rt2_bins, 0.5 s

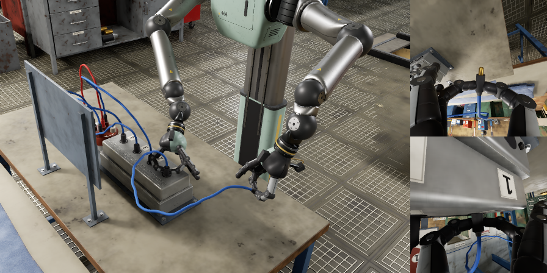R 652 253 989, 65 53 -55, -63 78 1, 14, tips 0 -18 127, 23 100 131, 0 13 130, -23 102 130. L 597 579 1095, 37 -21 -90, 48 88 0, 8, tips 0 16 128, 23 -77 146, 0 -10 131, -23 -77 146. Base. Camera 1306 1122 1838, -58 -61 -54, -75 66 5

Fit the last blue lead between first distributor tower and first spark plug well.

0 129 129 135 128 128 128 255 128 128 128 128 128 128 128 128 128 128 128 128 128 128 128 128 128 128 255 128 128 128 128 128 128 128 128 128 128 128 128 128 128 128
